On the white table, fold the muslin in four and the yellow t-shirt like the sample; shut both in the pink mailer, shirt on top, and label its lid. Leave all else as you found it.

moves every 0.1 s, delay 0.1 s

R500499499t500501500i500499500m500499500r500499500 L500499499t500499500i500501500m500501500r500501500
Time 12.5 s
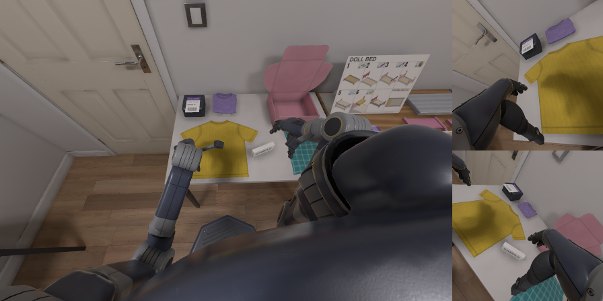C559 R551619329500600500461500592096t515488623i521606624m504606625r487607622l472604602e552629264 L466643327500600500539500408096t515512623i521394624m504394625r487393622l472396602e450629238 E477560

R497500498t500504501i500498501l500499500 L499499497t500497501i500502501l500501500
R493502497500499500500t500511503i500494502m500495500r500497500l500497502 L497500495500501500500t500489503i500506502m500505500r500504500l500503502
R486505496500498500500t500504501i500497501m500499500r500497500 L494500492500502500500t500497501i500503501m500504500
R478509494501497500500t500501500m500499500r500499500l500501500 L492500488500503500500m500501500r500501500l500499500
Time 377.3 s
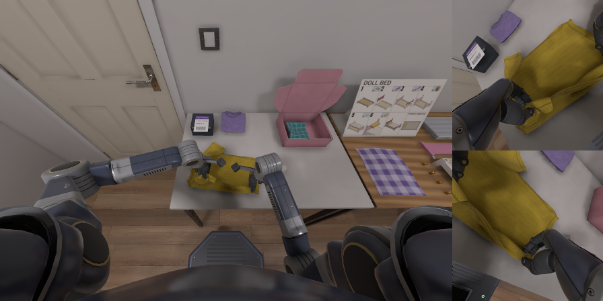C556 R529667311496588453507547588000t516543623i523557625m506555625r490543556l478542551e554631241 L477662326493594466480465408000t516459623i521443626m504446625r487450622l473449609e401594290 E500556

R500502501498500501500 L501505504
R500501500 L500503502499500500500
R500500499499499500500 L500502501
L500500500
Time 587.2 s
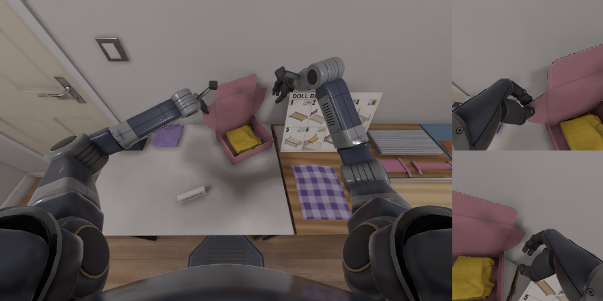C556 R553602386483597515501485599026t515526625i524567625m506567626r490541566l479539560e593597293 L477619384536590525546506412000t517460624i525447626m507448625r490457556l478458550e407582302 E500556

L498500499500509500500
L498500499500510499500
L498500499500510500500t501482493m498510495
L498499499500509500500
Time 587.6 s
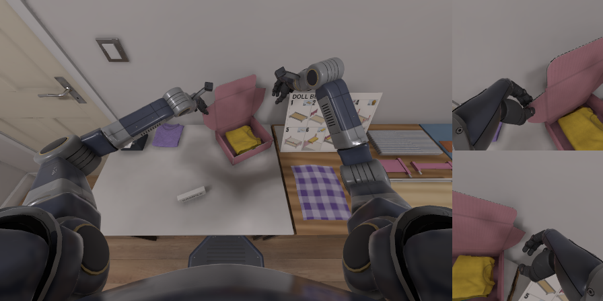C556 R553603386483597514501486599026t515526625i524567625m506567626r490541566l479539560e593597292 L477619384540590519533506406000t518460624i525447626m507449624r490457556l478458550e403582300 E500556

L498499500500509500500
L498500500500510500500t500482492i497510496m499508495
L499500499500510500500
L499499499500509500500e496493500
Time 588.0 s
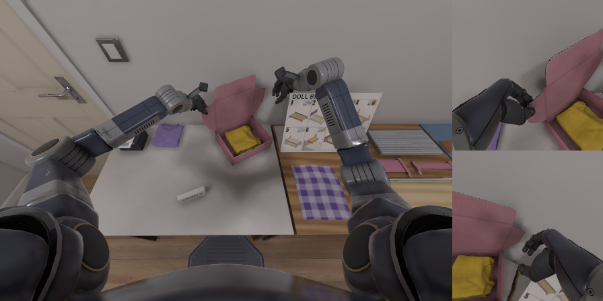C556 R553602386483597514501486599026t515526625i524567625m506567626r490541566l479539560e593597293 L476619384542590513519506402000t518461624i525446626m506450624r490457556l478458550e401581298 E500556

L498499500500509500500t499482493m499506497
L498499500500510500500
L499500499500510500500
L499500499500510500500
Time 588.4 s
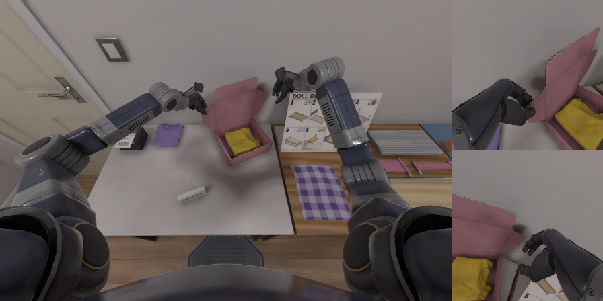C556 R553602386483597514501486599026t515526625i524567625m506567626r490541566l479539560e593596293 L476619384543590507505506400000t518461624i525446626m506450624r490457556l478458550e399578298 E500556

L499500499500510500500
L500499500500509500500t498481493m500504498
L500500499500509500500
L500500499500508500500
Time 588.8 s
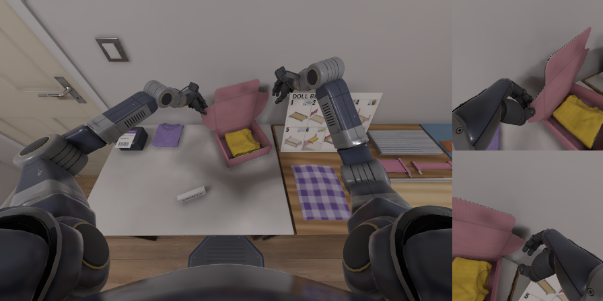C556 R553602386483597514501486599026t515526625i524567625m506567626r490541566l479539560e593596293 L476619384544590501491505401000t518461624i525446626m505451624r490457556l478458550e399578298 E500556

L499500499500507500500
L500500498500505500500t497482492i497511496
L500500498500504500500
hold
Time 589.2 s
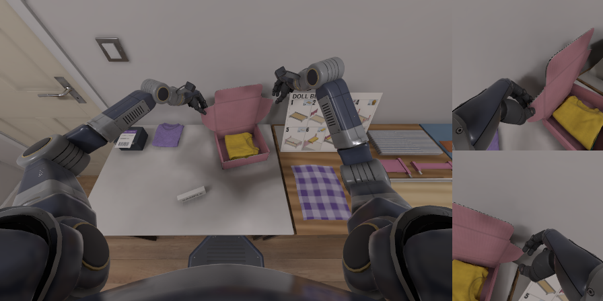C556 R553602386483597514501486599026t515526625i524567625m506567626r490541566l479539560e593596293 L476619384544590497481506402000t518461624i524446626m506450624r490457556l478458550e399579298 E500556

L500500499
hold
Lt496482492i497512495m500503498
hold
Le501497502
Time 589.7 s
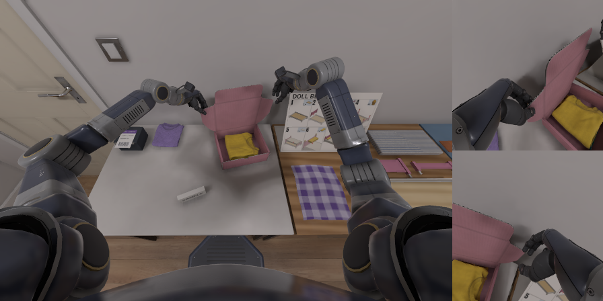C556 R553602386483597514501486599026t515526625i524567625m506567626r490541566l479539560e593596293 L476619384544590496479505402000t518461624i524446626m506451624r490457556l478458550e400579298 E500556

R499500501500499500500 L500499498500499500500
R499501503t500499500i500501500m500501500 L499499498500496500500
R499502506501498500500 L500499498500493500500
R499503508501498500500t500498500i500501500m500501500 L500499497500491500500
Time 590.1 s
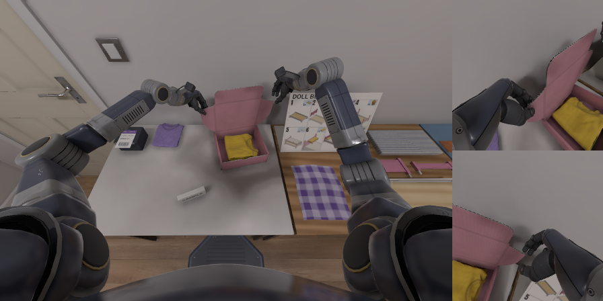C556 R552603387483597514500486599026t515526625i524567625m506568626r490541566l479539560e592596293 L476619384544590497482505402000t517461624i524446626m506450624r490457556l478458550e399578298 E500556

R499504509501498500500t500499500i500501500 L500499497500490500500t496482493
R499503509501497500500t500499500i500501500m500501500 L500499497500490500500
R499504509501497500500 L500499497500490500500
R499504509501498500500t500499500i500501500m500501500 L500499497500490500500e501498502
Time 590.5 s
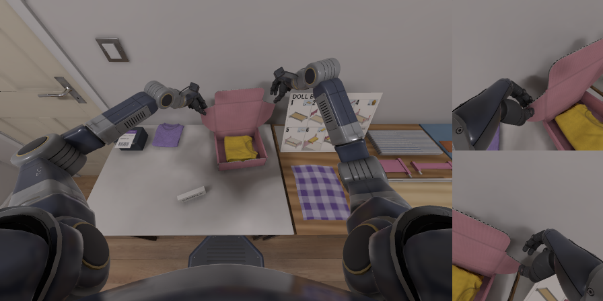C556 R552605391482597514496485599029t515525625i524569625m506569626r490541566l479539560e591596294 L476619384544590503497505400000t516461624i524447626m506449624r490457556l478458550e398577297 E500556

R499504509501498500500m500501500 L501499498500490500500
R499503509502498500500t500499500i500501500 L501499498500491500500
R499503507t500499500 L501499497500493500500
R499502504501499500500 L501499498500495500500
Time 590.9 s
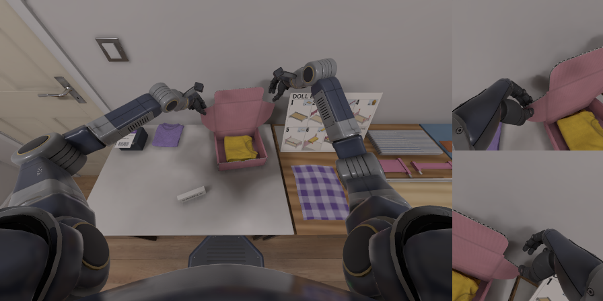C556 R552606396482597515493483598031t515524625i524570625m506570626r490541566l479539560e590595296 L476619383543590510512505401000t515460624i524448626m506447625r490457556l478458550e399577298 E500556

R500500501 L500498498500497500500i498509496m500508497
hold
R500499499 L500499499
hold
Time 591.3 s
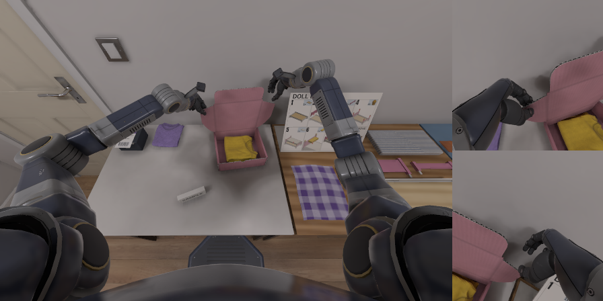C556 R551607397481597516492483598031t515524625i524570625m506570626r490541566l479539560e589594297 L476619383542590512517505402000t514460624i524448625m507447625r490457556l478458550e399578298 E500556

R500499498
R501500495499500501500
R502501492497500502500
R503502489496500503500e504500497
R502504487496500504500e505502495 Lt499482493
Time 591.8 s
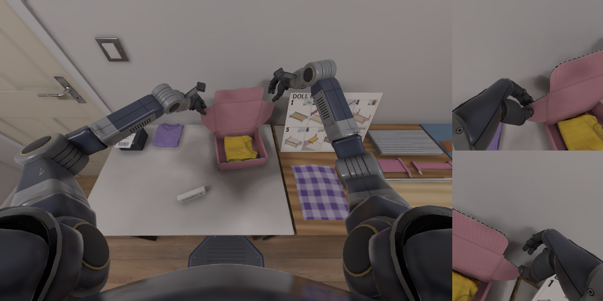C556 R552607396480597514492484598031t515524625i524570625m506570626r490541566l479539560e590595296 L476619383542590512517505402000t514460624i524448625m507447626r490457556l478458550e399578298 E500556

R501506490497500504500
R500507494497500503500t500502500m500499500
R499509497t500501500i500499500
R498510499i500499500
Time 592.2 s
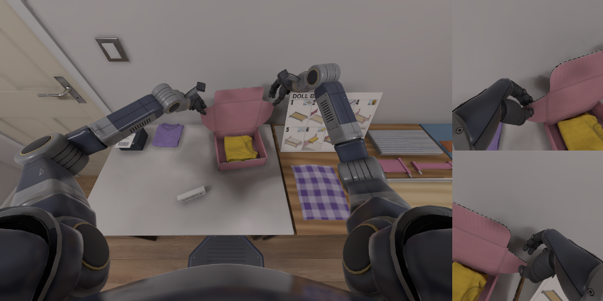C556 R552610392475596509493489599031t515524625i524570625m506570626r490541566l479539560e591596294 L476618383542590512517505402000t514460624i524448625m507447626r490457556l478458550e399578298 E500556

R496512499t501505499i500497500m500497499r500500499l500500499
R496513498t500502500i500498500m500498500r500499500l501500500 Lt500482493
R496512498t500504499m500498499l500500499
R497508499t500499500m500500501l500500501
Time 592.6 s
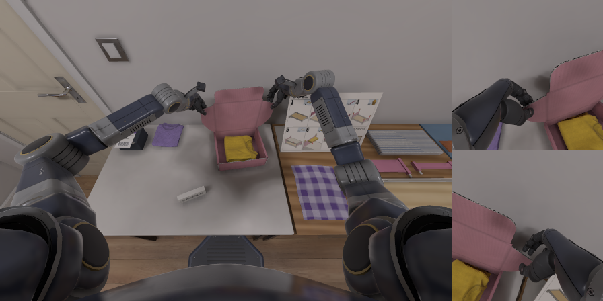C556 R551615392475596508493490599025t515527624i524568625m506567625r490540566l479539559e590599293 L476619383542590512517505402000t515460624i524448625m507447626r490457556l478458550e399578298 E500556

R498504499m500501500
Rm500501500
hold
hold
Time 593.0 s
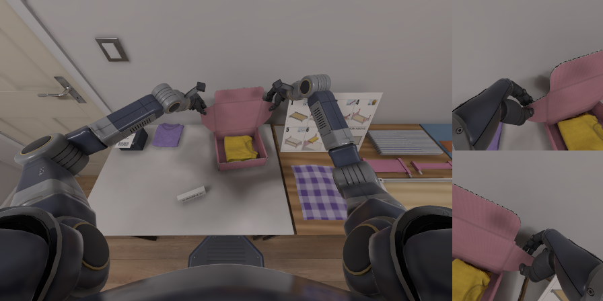C556 R550618392475596508493490599026t515527624i524567625m506568625r490540566l479539560e589600292 L476619383542590512517505402000t515460624i524448625m507447626r490457556l478458550e399578298 E500556

hold
Rt500503500i500497500m500497500l500500499 Lt501479491i497511496m498510495
Rt500506499i500497499m500497499r500501499 Lt502473487i496513494m498513493
Rt500502500i500497500m500497500r500501500 Lt503472487i496514494
Rt500506498i500496499m500497499r500500499 Lm500514493
Rt501514496i499493498m500493498r500500497l501501498 Lt504471486i496514494
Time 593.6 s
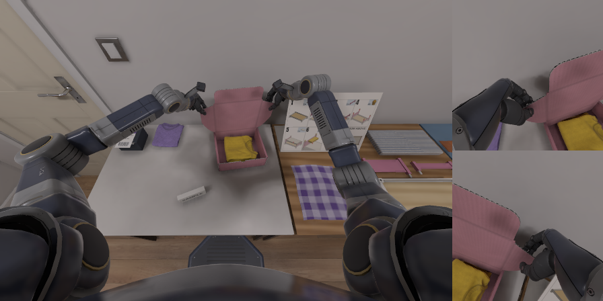C556 R550618392475596508493490599019t515531624i524564625m506565625r490540566l478539559e589600292 L476618383542590512517505402000t514460624i524449625m503448625r490457556l478458550e399578298 E500556

Rt500501500i500499500m500499500r500500501l501500500
Rt500504500i500498500m500498500r500500499l500500499
Rt499493502i500504501m500502501r500500502l500500501
Rt501505499i500498499m500496499r500500499l500500499
Rt500496502i500501501m500500501r500500501l500500501
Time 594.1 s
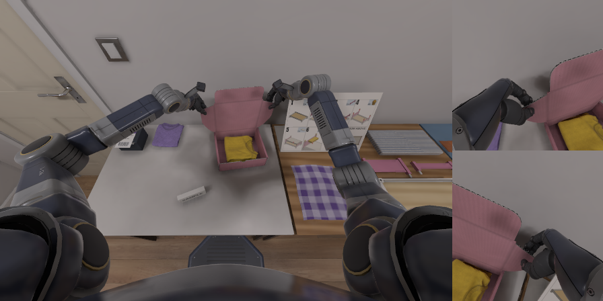C556 R550618392475596508493490599009t515537623i523561624m506561624r490540565l479539558e589600292 L476619383542590512517505402000t516460624i524448626m509448626r490457556l478458550e399578298 E500556

Rt500503500i500499500m500499500
Rt501510497i499495499m500496498r500501498l500501498
Rt500500501i500498501m500498501r500500501l500500501
Rt500498501i500501501m500501501r500500501l501500501
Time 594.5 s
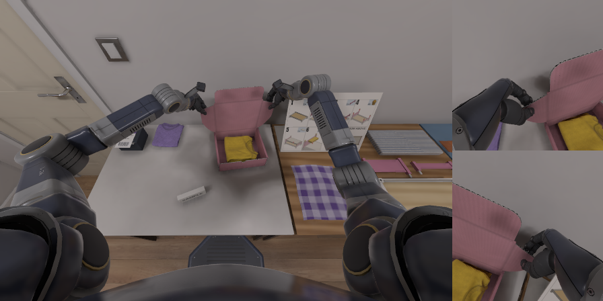C556 R550618392475596508493490599005t516539623i523560624m506559624r490540565l478539559e589600292 L476619383542590512517505402000t516460624i524448626m509448626r490457556l478458550e399578298 E500556

Rt500503499i500499499m500498499r500500499l501500500
Rt499497501i501499500m500499500r500500501l500500501
Rt499500501i501497501m500497501r500500501
Rt499500502m500502501
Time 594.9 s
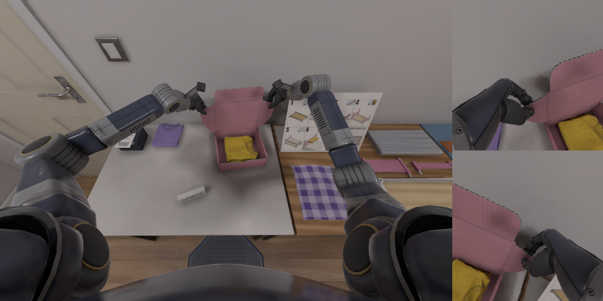C556 R550618392475596508493490599004t515539623i524558625m506558625r490540565l479539559e589600292 L476619383542590512517505402000t516460624i524448626m509448626r490457556l478458550e399578298 E500556

Rt500503500i500495500
Rt500505500i500493500
Rt501506498i499496498m500496499r500500499l501500499 Lm496514492
Rt502517493i497491495m499490496r500500497l501500497
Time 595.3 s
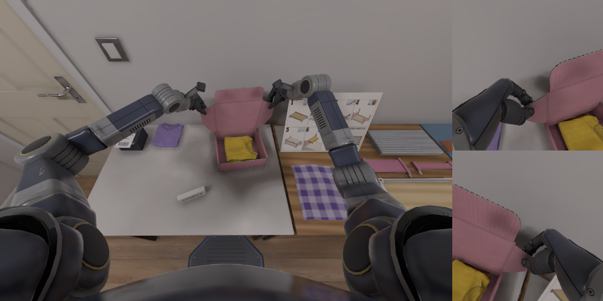C556 R550618392475596508493490599002t515540625i525555627m506560625r490540566l478539560e589600292 L476619383542590512517505402000t516460624i524448626m509448626r490457556l478458550e399578298 E500556

Rt504527486i496486492m499486493
Rt504527486i496484493m499487494r500500497l500500497
Rr500500497l500500497
Rr500500497 L500499498500497500500
Ri497484493r500500497l501501498 L500500497500494500500
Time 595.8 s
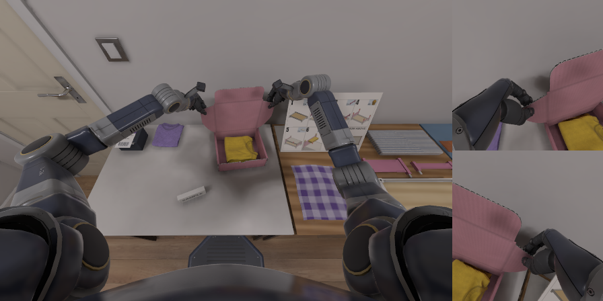C556 R550618392475596508493490599000t515543623i523555625m506556624r490540562l479539556e589600292 L476618383542590512517505402000t516460624i524448626m508448626r490457556l478458550e399578298 E500556

R501499498500501500500r500500497l501501498 L501500497500489500500
L501499497500485500500e509501507
Rr500501498l500500498 L501499496500482500500i497513494m497515491
R500499498 L500499496500481500500
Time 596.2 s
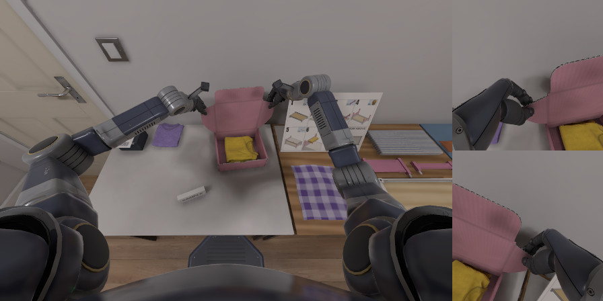C556 R550618392475596508494490599000t515543623i524555625m506556624r491540559l479540553e589600292 L476619383540590518532505405000t515460624i523449625m508447626r490457556l478458550e401579299 E500556

R500499497500501500500 L501500496500481500500
Rr499501499l500501499 L501500497500481500500t505472486i496510496
R501499498 L501500496500482500500e518500512
R501499497500501500500 L502500496500483500500
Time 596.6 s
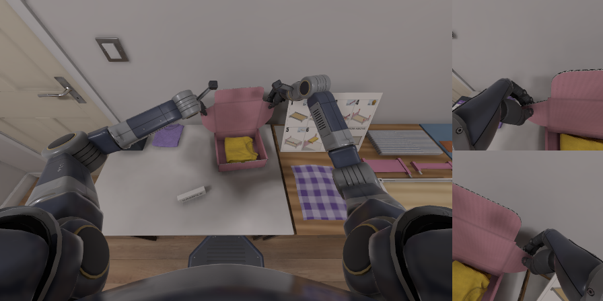C556 R550618391475596509495490599000t515543623i524555625m506556624r490541557l479540552e589601292 L476619382533590529557505418000t513460624i524450625m505445626r490457556l478458550e408581303 E500556

Rt503526487r500501499l500501499 L502500496500485500500i497510495m499519489
R501499497500501500500 L502500495500487500500
R500499497500501500500 L503500495500489500500t508472487m499520489
R500499496500501500500 L504500495499490500500m497521488
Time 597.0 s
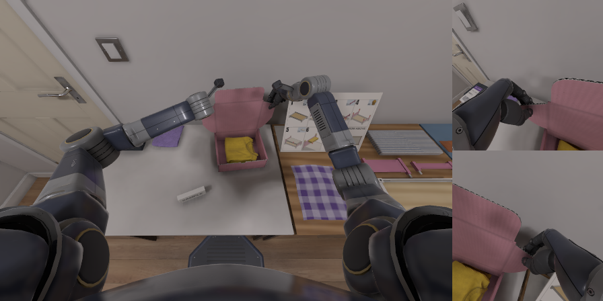C556 R550618391475596509496490599000t515543623i524555625m506556624r490542556l478542551e589601291 L477619381526590536574505433000t512459623i523451625m507444627r490457556l478458550e415582307 E500556

R500499496500501500500 L505500496499491500500
R499499496500502500500 L506501497500491500500
R499499496 L507501497500491499500t510473487m497522487e516498507
R498499496500501500500 L508501496500491499500
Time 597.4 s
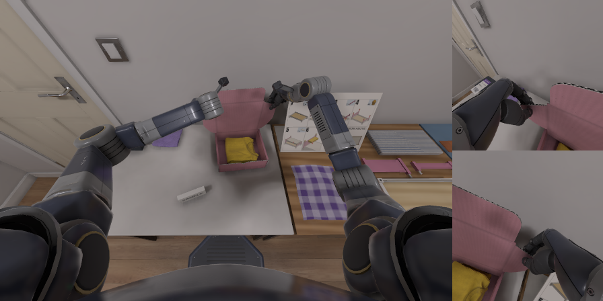C556 R551618390475596510499490599000t514543623i523555625m506556624r490542556l478542551e589602290 L478619380520590539583506444000t511459623i522451624m507443627r490457556l478458550e421582310 E500556

R497499496i497485493m499487493r500501500 L508501497500492500500t511473487m497524486
L509501498500494500500
R496499497500500501500 L509501498500495499500
L507501498500496499500
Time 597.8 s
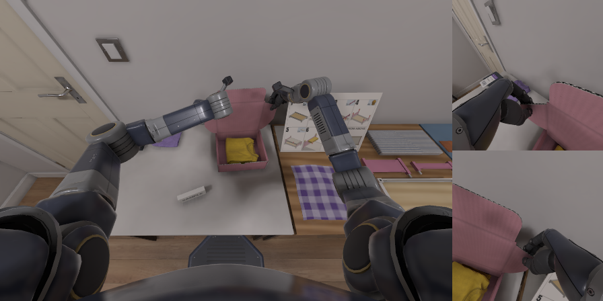C556 R552618389476597510500490599000t514543623i524554625m506556624r490543556l478542551e589602290 L480619379515590541589506455000t512458623i523450625m507443627r490457556l478458550e427582312 E500556

R496499498500500500500
hold
Lt511474488
hold
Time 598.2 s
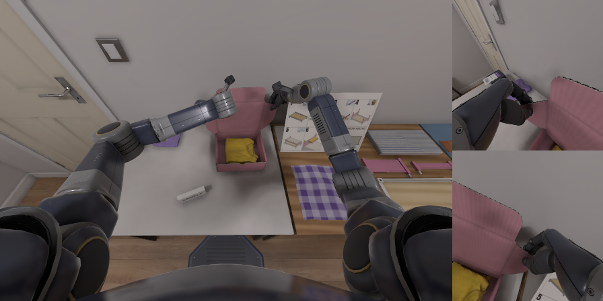C556 R552618389476597510501490599000t514543623i525555625m506556624r490543556l478542551e589603290 L481619379513590542591506459000t513459623i523449625m506444627r490457556l478458550e429582313 E500556

hold
hold
hold
L503502500
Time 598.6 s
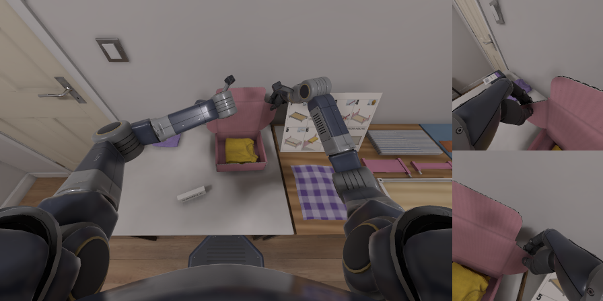C556 R552618389476597510501490599000t514543623i525555625m506556624r490543556l478542551e589603290 L481619379513590542591506459000t513459623i523449625m506445627r490457556l478458550e429582313 E500556

hold
R495500499 L504502500499500499500
R494500499500497501500 L507503501499498498500
R493500499500494501500t505525487 L510503501499496498500
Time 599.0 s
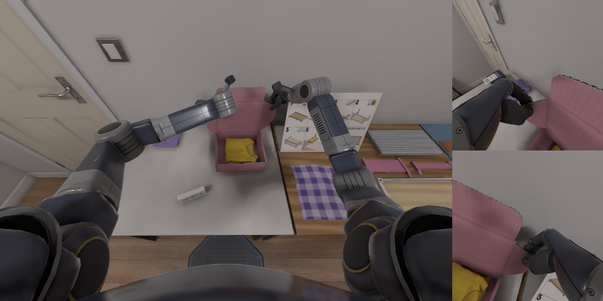C556 R552618389476597510501490599000t514543623i525555625m506556624r490543556l478542551e589603290 L481619379513590542591506459000t514459623i523449625m506445626r490457556l478458550e430582313 E500556

R494500499500493500500 L511503499500493499500
R495501499500493500500 L510503498500491499500
R495501499500492500500 L510503498499490499500i497514494m499518489
R494501499500492500500 L510503498499488500500
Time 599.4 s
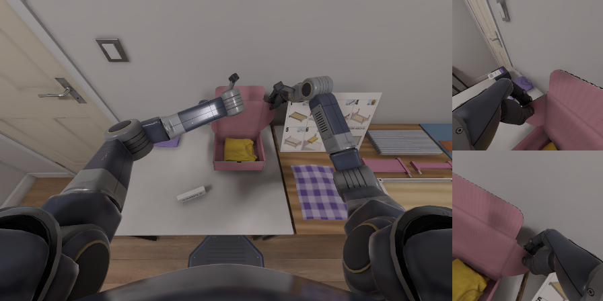C556 R551618389475597508493490599000t515543623i525555625m506555624r490543556l478542551e589602291 L484619379510590543595504469000t516460624i523447626m506448625r490457555l478458550e436582315 E500556

R494501499500493501500 L510503499500488500500
R494501498500494501500i495483492 L509503500500490499500
Lt506473487m499515491
L502503500499499499500
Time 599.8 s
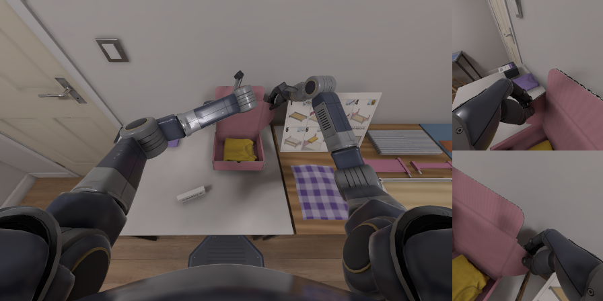C556 R551618389474596506484489598000t515543623i523555626m506554624r490543556l478542551e590601291 L488618378502590544599505487000t517460624i524447626m506450624r490457556l478458550e446581316 E500556

hold
L500503500
hold
L501504500500500500500t504475489i497513495m498513492
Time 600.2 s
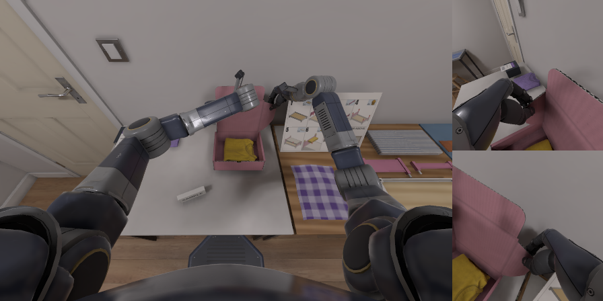C556 R551618389474596506484489598000t514543623i520556625m506554623r490543556l478542551e590601291 L488619378501590543599504488000t518460624i524447626m506450624r490457555l478458550e448581316 E500556

L501505500500499500500t503479491i497511496m499512493
L502505501500497500500t503481492i497510496m498511493e508497501
L505505502500496500500t503483493m499509495
Rt504525488 L508505503499495500500t503485494m503505497
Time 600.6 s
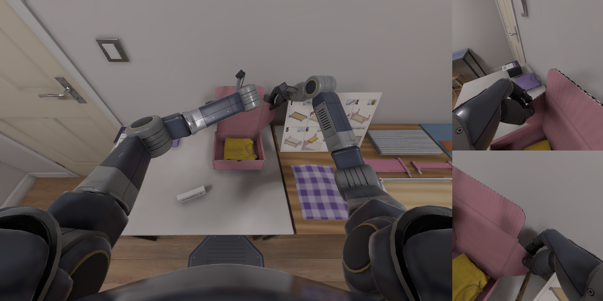C556 R551618389474596506484489598000t514543623i520556625m506554623r490543556l478542551e590601291 L489619379499590544600505493000t517460624i524446626m503450624r490457555l478458550e449580316 E500556

L509504503499494499500t502485495i498511496
L509504503499494499500t501486495m501506497
R495500499 L509504504499494499500t499487495i498511496m499507496
L509504504500495499500i497510496
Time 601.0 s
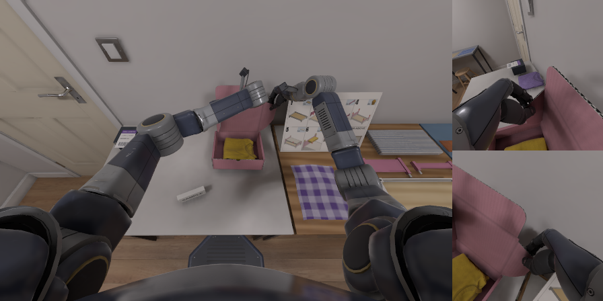C556 R551618389474596506484489598000t514543623i520556625m506554623r490543556l478542551e590601291 L492619380494590543600506503000t519460624i525444627m506450624r490457556l478458550e457578316 E500556

L509503504500495499500t498488495m500506497
L508503504499496499500t497488495m500504498
L507503503499497499500t496488496i497512496m500504499
L505503502500498499500
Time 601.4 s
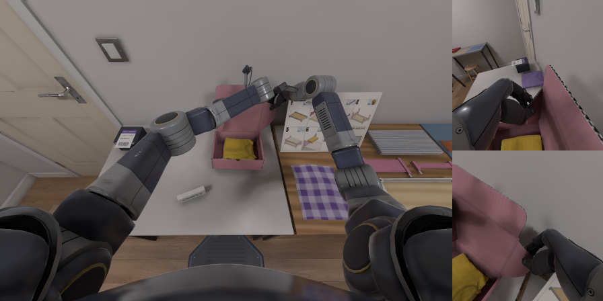C556 R551618389474596506484490598000t514543623i520556625m506553623r490543556l478542551e590601291 L494619382490590543599506512000t520460624i525443627m506451624r490457555l478458550e466575315 E500556

Rt503525488m500490495 L504503502
hold
Lt494488495m500503498
hold
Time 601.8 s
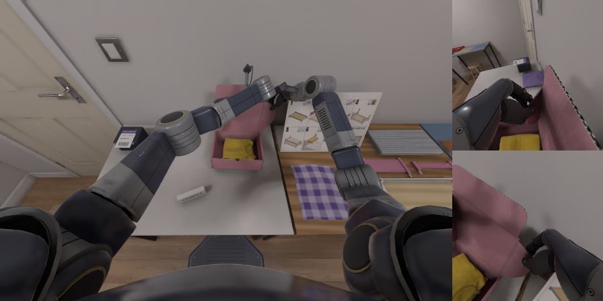C556 R551618389474596506484490598000t514542623i520556625m507554624r490543556l478542551e590601291 L495619382488590543599506515000t520460624i526442627m506450624r490457556l478458550e470574314 E500556

hold
Lt493489496m500503499
R495499498500500500500 L502503499
R494500498500502500500 L503503495499502498500
R494500498500503500500e501499500 L502503493499503498500t492489495i496514495
R494499498500503501500 L499502493
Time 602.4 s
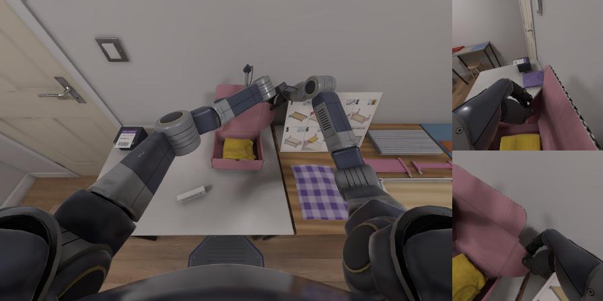C556 R551618389475597506486490598000t514542623i520556625m507554624r490543556l478542551e590601291 L495619381489590542599505515000t520460624i526442627m506450624r490457555l478458550e469574314 E500556

R494499498501503501500 L497502494
R494499498501504500500m498489494 L496503495500503499500
R494500498500504500500 L495503495500504499500t492488495m500502499
R494500498500504500500 L494503496499504499500
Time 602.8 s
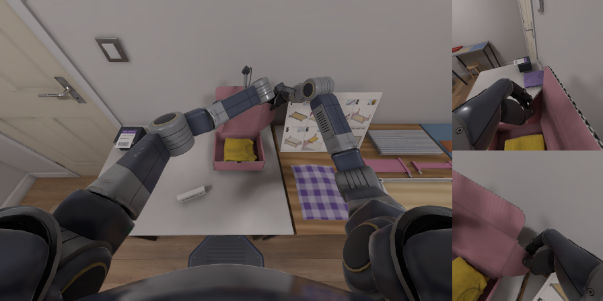C556 R551618388475596509492489599000t513542623i520555625m507554624r490543556l478542551e590602290 L494619379490590543599505513000t518461624i524444627m506451624r490457555l478458550e465576315 E500556

R495500498500504500500 L494503497499504499500t496492497i498508497m500501499
R495500498500504500500 L494503498t500498500i500501500m500501500
R495500498500504500500 L495503499499503499500t501501500i500498500m500499500
L497503499499504499500t501502500i500496500m500498500
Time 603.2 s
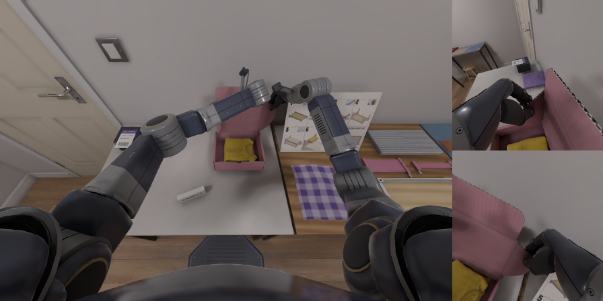C556 R550618388476596510499489599000t513543623i520555625m506554624r490543556l478542551e590603290 L491619378492590543599504509000t517461624i524445626m506449625r490457555l478458550e459578315 E500556

R497500498 L497502500t501500500i500499500m500501500
L498500499501503500500t500501500i500499500m500500499
L499499498501503500500t500506500i500494500m500493500r500500501l500500501
R499499497 Lt498513500i499487500m500484500r500501503l500502504
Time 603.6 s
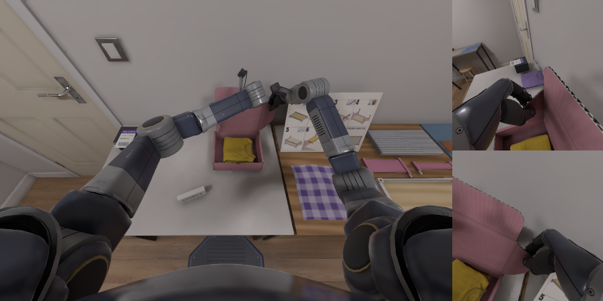C556 R550618388476596511501489599000t513542623i520555625m506554624r490543556l478542551e589603289 L491620377494590543600504505003t518462624i524442627m507448625r490457555l478458550e457579315 E500556

Lt498511500i499490499m500481499r500503505l501503504
Li500495499m499485499r500502506l501501503
Lt499502500i500500499m499491499l500500502
Lm500501501l500500502
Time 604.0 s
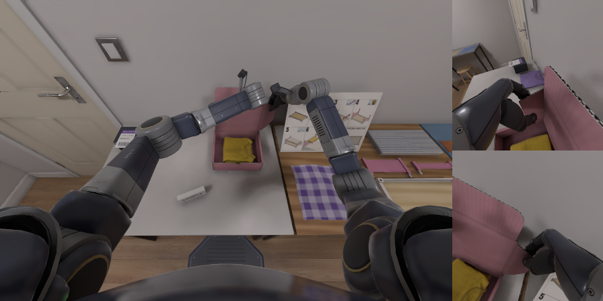C556 R550618387476596511501489599000t513542623i520555625m506554624r490543556l478542551e589603289 L491620377495590543600504504030t516474624i524430626m506428624r490460561l478461554e456580315 E500556

L499499499t499500500m500506501r500500502
Li500503500r500500502l500500502
Li500503499m500504500r500500502
Lr500500502l501500502
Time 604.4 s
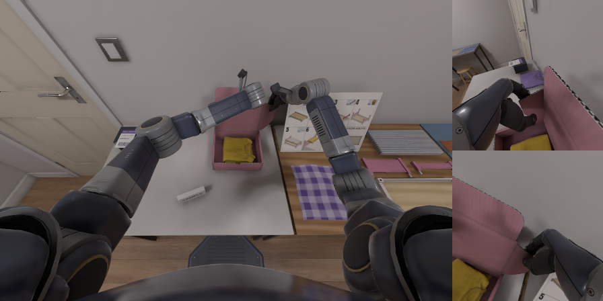C556 R550618387476596511501489599000t513542623i520555625m506554624r490543556l478542551e589603289 L491620377495590543600504504030t515475624i524431626m506430625r490460564l478460557e456580315 E500556

Rt504525488i500484493m499488493
Lm500502500
Ri499486494 Ll500500501
R498499498i498489496
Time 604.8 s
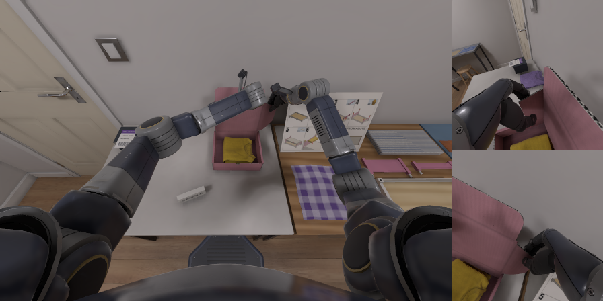C556 R550618387476596511501489599000t513542623i524554625m505554624r490543556l478542551e589603289 L491620377495590543600504504028t515475624i524432625m506431625r490460566l479461559e456580315 E500556

Lm501501500
hold
R498499499
Li500501501
hold
